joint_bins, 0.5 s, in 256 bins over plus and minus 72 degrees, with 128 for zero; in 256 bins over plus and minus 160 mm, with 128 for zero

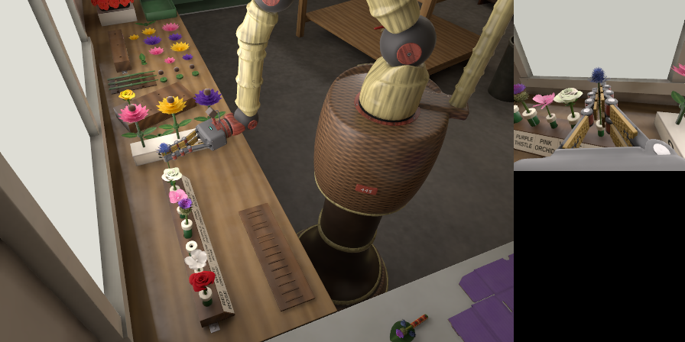R joints 84 33 68 74 135 81 4, 284 -592 1018, 77 -64 -9, -64 -77 0, 2. Torso joints 419. Base. Camera 936 -107 1772, -65 -21 -73, -30 95 0

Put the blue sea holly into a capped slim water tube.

128 136 128 122 128 129 127 0 128 128 128 128
